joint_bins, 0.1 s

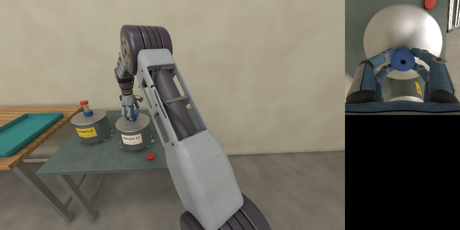R joints 11 42 75 0 63 -135, 956 -125 204, 0 -1 -100, -57 82 -1, 32, tips 19 -23 146, 18 25 146, -18 24 146, -18 -22 146. Torso joints 358. Base. Head -42 31. Camera 297 130 613, 64 -57 -52, -67 -75 0

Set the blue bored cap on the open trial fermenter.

128 128 128 129 127 167 34 128 128 128 128 128 128 128 128 128 128 128 128 128 128 128 128 128 128
